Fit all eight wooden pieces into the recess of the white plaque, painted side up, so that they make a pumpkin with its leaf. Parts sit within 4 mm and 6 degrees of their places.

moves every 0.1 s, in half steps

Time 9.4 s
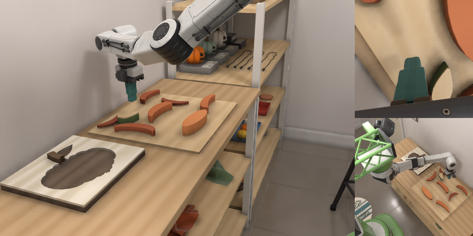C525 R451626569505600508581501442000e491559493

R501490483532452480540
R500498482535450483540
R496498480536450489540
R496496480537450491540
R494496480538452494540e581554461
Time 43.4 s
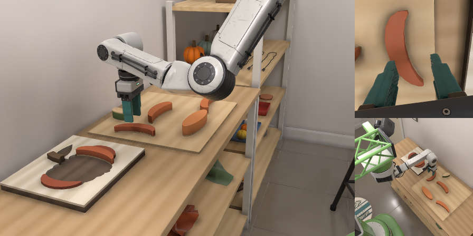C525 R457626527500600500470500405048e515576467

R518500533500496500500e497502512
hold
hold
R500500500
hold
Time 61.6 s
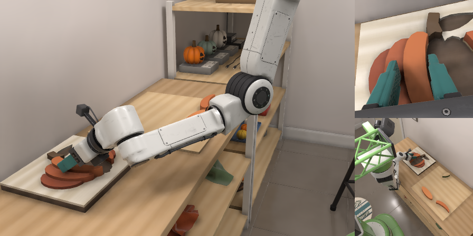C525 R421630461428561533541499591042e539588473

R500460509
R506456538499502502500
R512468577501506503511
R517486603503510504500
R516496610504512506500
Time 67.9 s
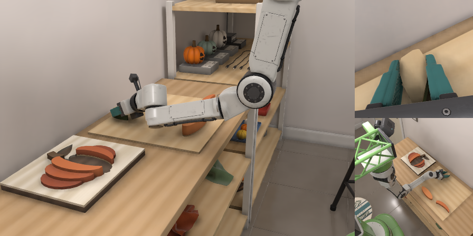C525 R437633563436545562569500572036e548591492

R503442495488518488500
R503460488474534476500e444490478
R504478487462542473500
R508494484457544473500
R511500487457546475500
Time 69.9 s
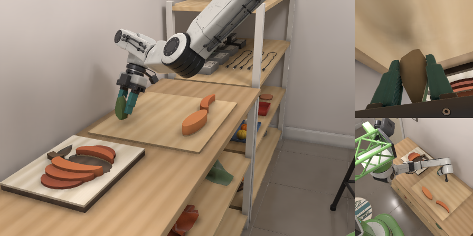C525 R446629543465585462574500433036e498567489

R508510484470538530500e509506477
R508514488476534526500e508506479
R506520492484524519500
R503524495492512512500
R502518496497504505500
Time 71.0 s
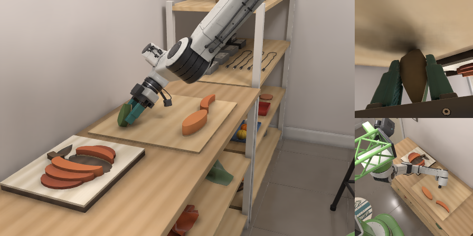C525 R447634540437567460554500416036e501569485

R505506503
R509506504
R513506506
R513504506
R510504507
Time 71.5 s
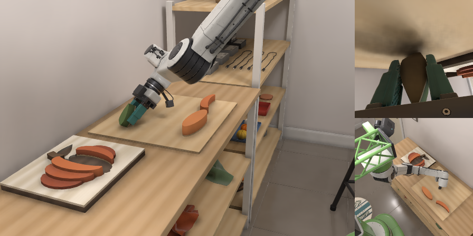C525 R449635541437567460554500416036e502570486

R510504507501500498500
R512504508504500495500
R512504508507500490500
R511504505510500485500
R511504505510500483500
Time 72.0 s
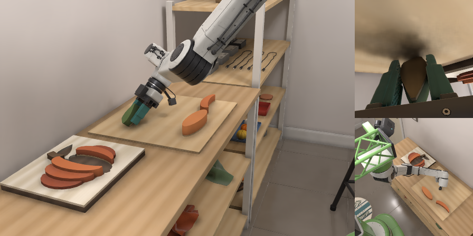C525 R452637543442572463554500416036e503571485

R507502503508500488500
hold
hold
R503504504506500492500
R506506505511500481500e499498488
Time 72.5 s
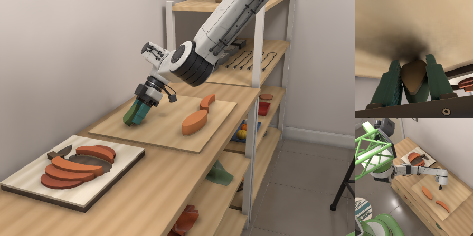C525 R453637544447578466554500416036e503571484

R508506506515500478500e498498486
R509506504516500476500
R509506504517500475500
R508504506517500473500
R508506506517500473500
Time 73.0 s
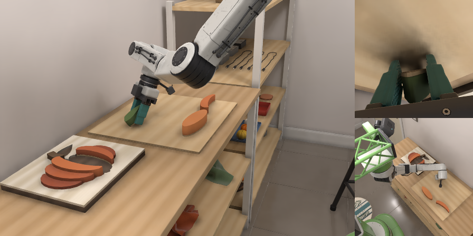C525 R455638545466592478554500416036e504571480

R510506507517500473500
R511506505518500471500
R509504504517500473516
R504502502512500484500
hold
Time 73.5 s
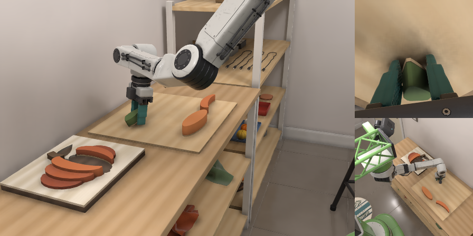C525 R457639547488599492554500416036e505572479

hold
hold
hold
R502500501501500498500
R502494501503500493500
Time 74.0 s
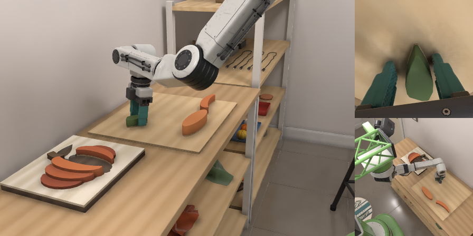C525 R457640547488599493554500416052e505572479

R504488502508500488500
R504484502510500485500
R504486502510500485500e492492494
hold
R501496498502500496500
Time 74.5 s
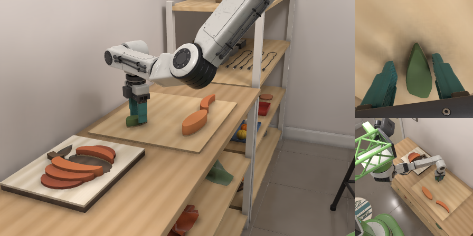C525 R458637547499600500554500416052e504571478

hold
R500500500
R498500499500502500500
R495500496500506500500
R492500489500508500500
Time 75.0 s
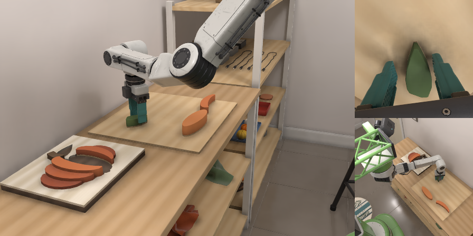C525 R458637547500600500552500415052e503571477

R490500489500510500500
R491498491500510500497
R493498492500508500500
hold
R497500496
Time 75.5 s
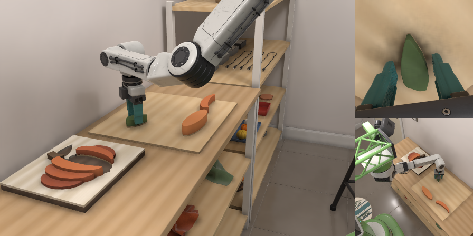C525 R456637544500600500546500411049e503570476

R498500499500500500497
hold
R502498501500500500497
hold
R500500500500500500497
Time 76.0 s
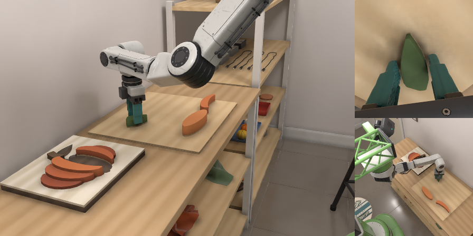C525 R456636544500600500546500411043e503570476

hold
R500500500500500500497
hold
R501498498500500500497
hold
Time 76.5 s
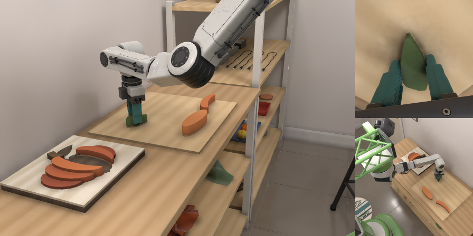C525 R455637544500600500546500411036e503570476

R500494500500500500490
R502474501500500500490
R497448496499498502490
R480432477498490504500
R462432455497480505500e483478470
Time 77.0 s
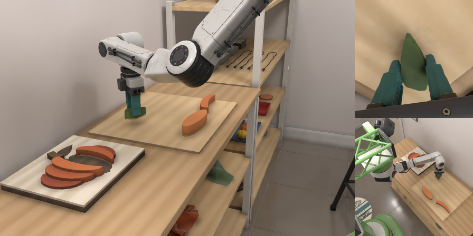C525 R454627542499600499549500413035e501568474

R441458429494468508500e488478465
R424486413493460510500e491482469
R420500404491456509500e492484474
R419500401489454510500e487482481
R420500404489456510500e482478487
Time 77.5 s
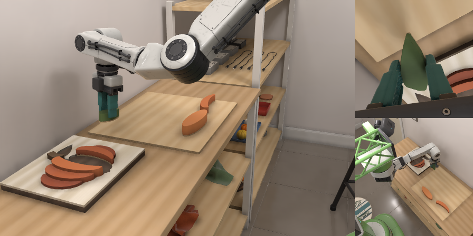C525 R435622520493599491577500436035e498563466

R417500405489456510500e475472492
R420500404487456509500e469466501
R422502407486458507500e464460511
R431508418488462506500e462460519
R444518436491470505500
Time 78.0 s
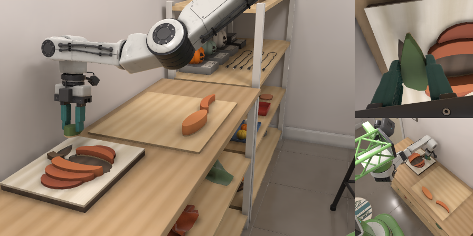C525 R414623495493597477596500471035e490553468

R467528462494482504500
R487530485
R496520498
hold
R501500503500500500500
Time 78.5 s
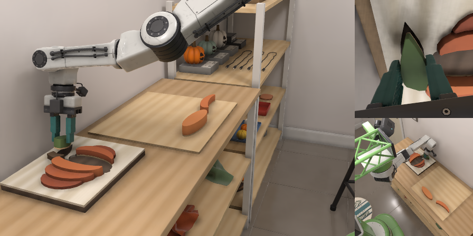C525 R409629490494596473598501478035e487551472

R502500501
hold
R500504500
R498506499
R498508499
R500506500
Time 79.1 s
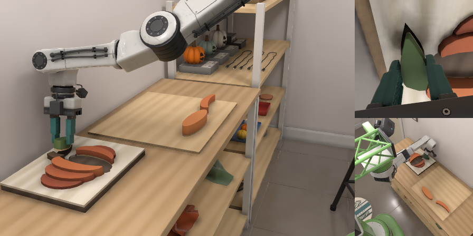C525 R409630490494596473598500478035e486551473

R502504505
R502502510
R501502512503500499500
R502504505510500498500
R500506500517500497500
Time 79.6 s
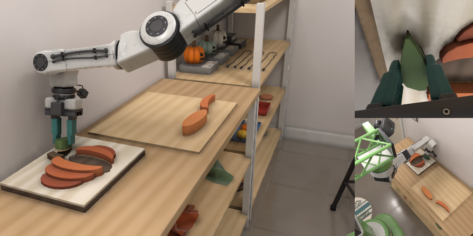C525 R409631491494597476598500478035e486551474

R500508496520500496500
R500508496520500496500
R500508496518500495500
R500508496515500496500
R500508496512500497500
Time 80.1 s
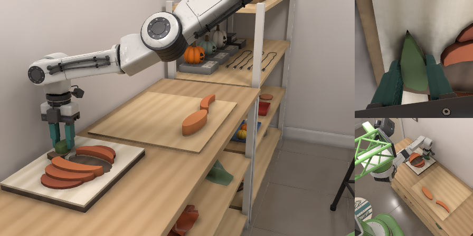C525 R409634490498600493598500479035e487551472

R501506494512500497500
R500506496512500497500
hold
hold
R500500500500500500510
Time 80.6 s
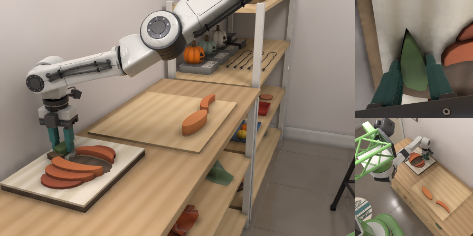C525 R409635490500600500598500479035e486550472

R500500500500500500509
hold
hold
hold
hold
hold
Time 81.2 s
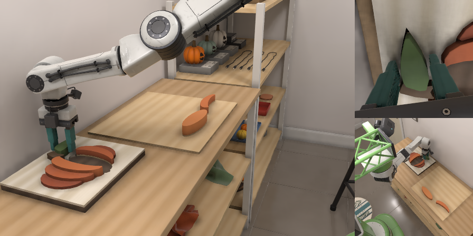C525 R409635489500600500598500479044e486550472

R505482503
R512454508
R534448527e531526457
R566464556e547544463
R593484575e558558477
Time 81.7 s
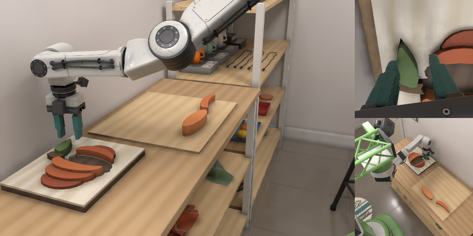C525 R416626496500600500598501479044e493557464

R602494584e561560494
R606500589e557556505
R607502591e554552512
R608500589e550548520
R608500589e548544525
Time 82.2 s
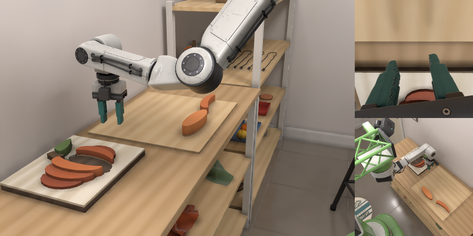C525 R444626519499600500598501479044e509571465

R608500589e545540531
R606500589e543536536
R606500589e539530539
R606500589e536528541
R606500589e532524544
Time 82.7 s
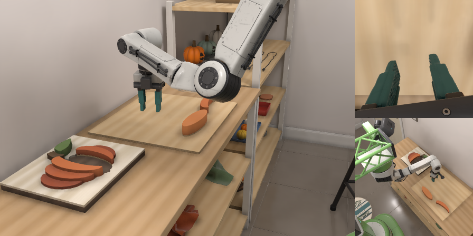C525 R473626542500600500598500479044e520581475

R604500588e529522547
R604500588e527518551
R604500588e521514552
R606500589500500500500e516508554
R605500586e510504558
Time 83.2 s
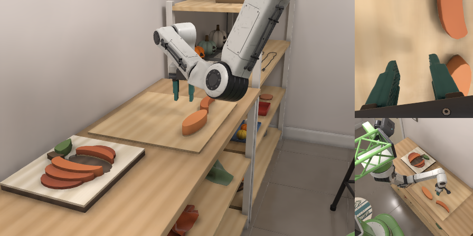C525 R501626566500600500598500479044e526585488

R595500579e505500555
R576500563e502498547
R549500541e501496531
R522498519
hold
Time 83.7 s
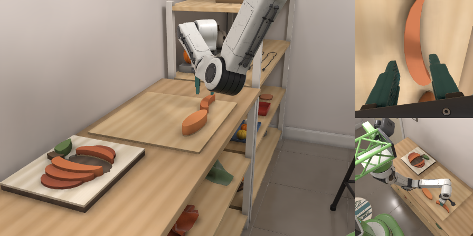C525 R518626580500600500598500479044e526584499

hold
hold
R499516502
R498532504
R501536503
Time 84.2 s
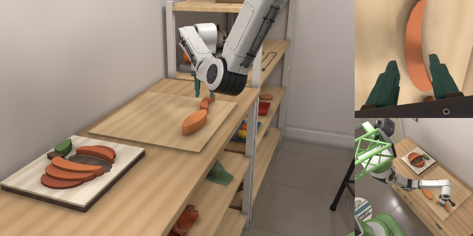C525 R518630581500600500598500479044e528585499

R502530501500502500460
R500522500500502500460
R497516501500500500460
R500508500
hold
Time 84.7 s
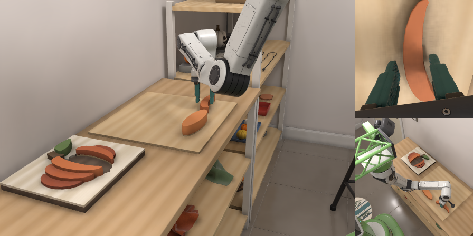C525 R518635581500600500598500478044e529585499

hold
hold
R500500500500500500462
hold
hold
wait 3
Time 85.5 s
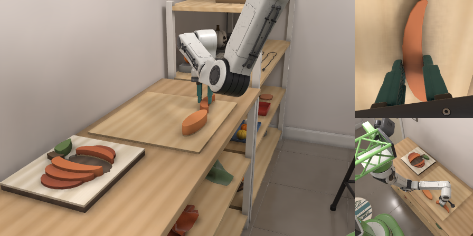C525 R518635581500600500598500478028e529586499

R500470500
R497440496500502500500e478492500
R477428474500514500500e470490484
R455436445500526500500e472492460
R434462420501538498500e477494436
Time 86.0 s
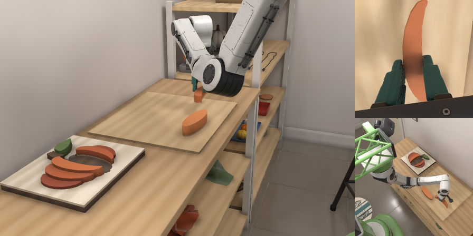C525 R511620573500600501594501466028e525584495

R421488407501546498500e479490419
R415500399500548500500e472482411
R416500398500548500500e446460401
R416500398499550497500e440450398
R416500398499550497500e455448405
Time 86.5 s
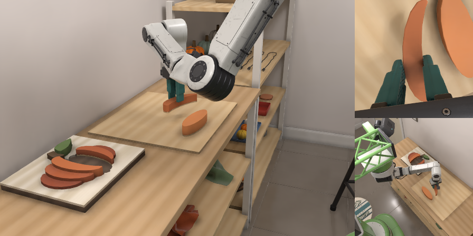C525 R489620547501600502569500428028e514577470

R418500399501548498500e470452415
R416500398501548498500e476450420
R415500400500550500500e477450427
R415500399500550500500e480448435
R418500399498548499500e481448442
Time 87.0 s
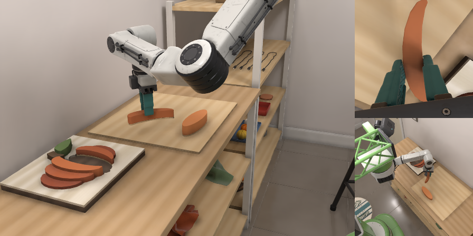C525 R466620520503600501531500405028e508563449

R418500399499548497500e482448449
R415500399501548498500e488458461
R415500399500548500500e490464471
R417500400500550500500e485462475
R419500401500550500500e478458481
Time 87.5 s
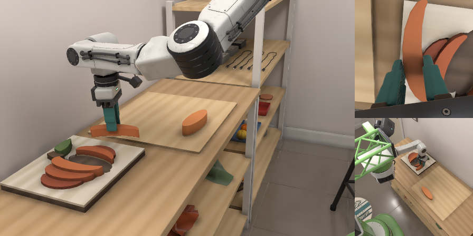C525 R444621493505600500486501401028e504552439

R423502410500544500500e477462489
R436506425499538502500
R459518452499526502500
R481526475497512501500
R493520492498504499500
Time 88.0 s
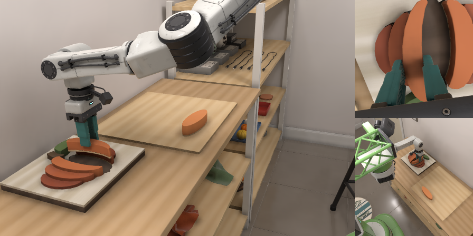C525 R432625478504600498463500407028e499546439

R499508497500502500500
hold
hold
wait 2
R501498503
hold
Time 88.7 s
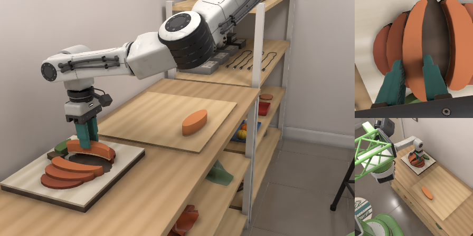C525 R432626478504600498462500407028e499547440

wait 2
R500500500
R500502500
R500506500
R500508500
R500508500
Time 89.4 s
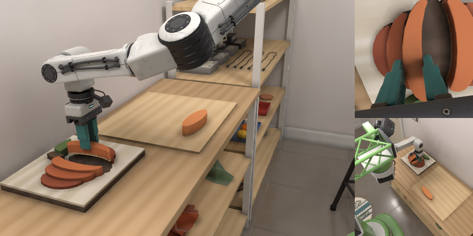C525 R432627478504600498462500407028e499547440

R500508500
R500508500
R500510500
R502508501
R504508502
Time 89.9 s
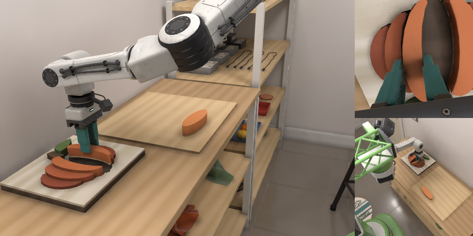C525 R432629478504600498462500407028e499548441

R504508502
R502510501
R499508502
R494504504
R494502504501500503500
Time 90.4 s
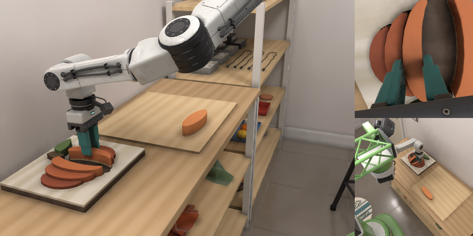C525 R432632479504600498462500407028e499549442

R497504501502500505500
R501504503504500506500
R505506504502500505500
hold
R503502504502502501500
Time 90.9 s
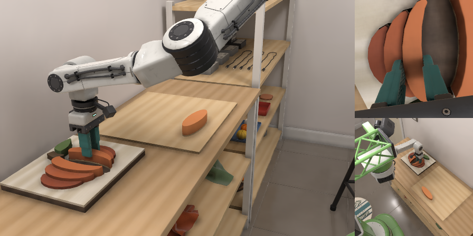C525 R432633479500600499463499407028e501551441

hold
hold
R503500504500500500510
R503500504502500501509
hold
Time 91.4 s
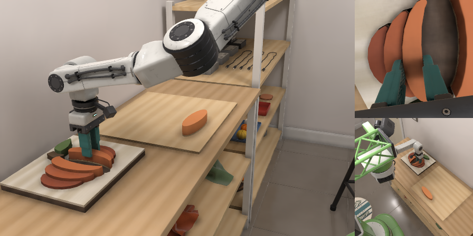C525 R432633479499600500463499407029e502551441

hold
R502496501
R511474505498494495500
R527454517497486492500e494482488
R562460543495468482500e497492496
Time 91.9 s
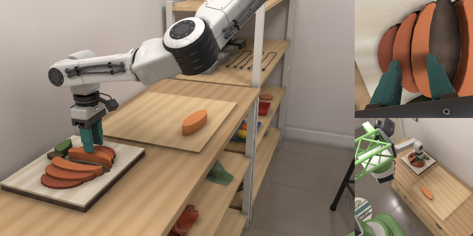C525 R435628482502600499467500406037e502549439

R595476565494450471530e503514512
R611488579495442464500e508534524
R611492582499440464500e519544525
R612492585504440464500e533552524
R612492585507440463500e547558522
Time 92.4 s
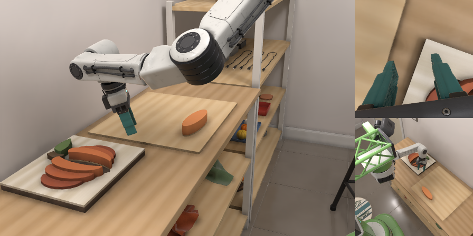C525 R462624501530595506517501402054e506558444

R610492586511440463500e563566521
R608492585515440465500e581574521
R606492584519440469500e603578525
R602492582521440470500e620574527
R596492582524442474500e618550508
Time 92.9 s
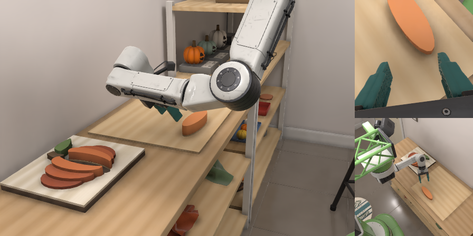C525 R490622523544580541567501426067e530577449

R591494579526444477500e605522479
R578494564524452483500e594510474
R560496546519464487500
R533496524512482493500
hold
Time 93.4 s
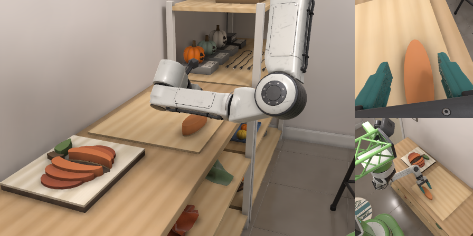C525 R508620538533564569590500456067e553581446

hold
R500502500
R500504500
R500518500
R500532500
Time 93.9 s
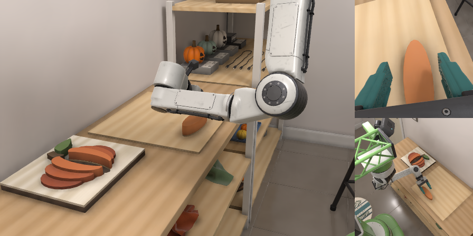C525 R508622538534564569590500456067e552581446

R500536500
R500532500498500499460
R500524500498500499460
R500516500499500502460
hold
